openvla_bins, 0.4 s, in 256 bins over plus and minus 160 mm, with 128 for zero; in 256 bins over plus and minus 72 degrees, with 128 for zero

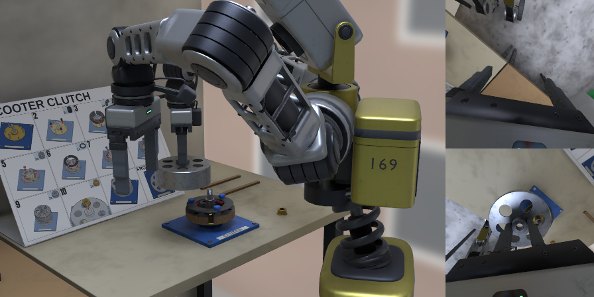R -92 20 1430, 1 96 28, -6 -28 96, 32. L -139 43 1016, 1 96 28, -27 27 -92, 110. Base. Camera 618, -1 -96 -28

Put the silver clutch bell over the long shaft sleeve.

167 110 166 127 112 123 1 128 128 128 128 128 128 255 128 128 128
